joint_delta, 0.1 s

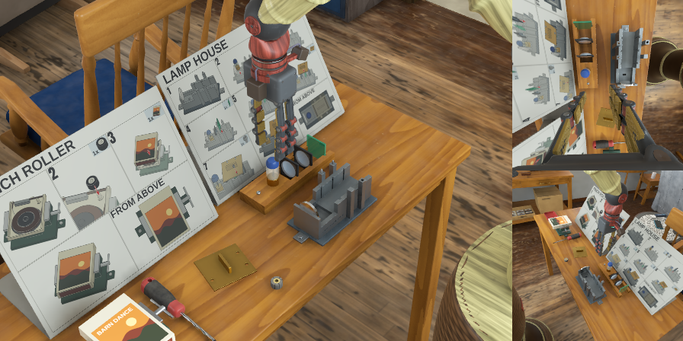R joints -5 22 23 90 1 44 -90, 625 50 180, -1 1 -100, -100 -7 0, 48. Torso joints 243. Base. Camera -283 883 1206, 56 -49 -67, -68 -73 -4

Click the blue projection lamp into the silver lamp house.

R524546499459497491348498 B500500500
